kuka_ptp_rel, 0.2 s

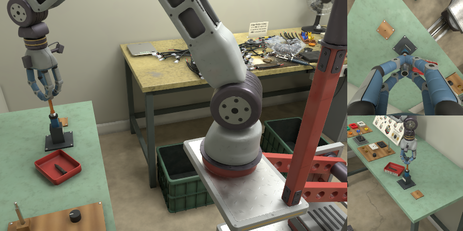R joints 33 28 94 0 58 -169, 778 -311 184, 0 1 -100, -71 70 0, 0, tips 19 -5 146, 18 5 146, -18 5 147, -18 -5 146. Torso joints 367. Camera 665 598 613, -27 -81 -52, -95 31 0

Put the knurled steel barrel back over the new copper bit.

PTP_REL {A1 -0.01, A2 1.07, A3 0.99, A4 0.01, A5 -2.07, A6 -0.01}
